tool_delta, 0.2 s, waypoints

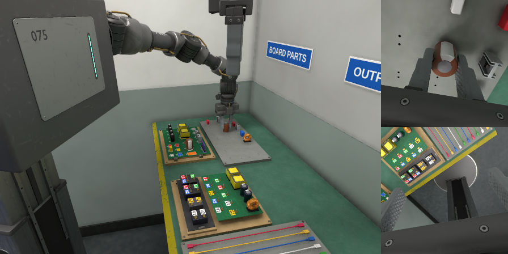R 76 77 441, 0 100 0, -20 0 -98, 110. L 168 525 1146, 0 100 0, 98 0 19, 29. Base. Camera 564, -1 42 91, 100 3 0

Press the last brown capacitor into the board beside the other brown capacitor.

R499501500500500500500 L497491471499500507471 B500500500
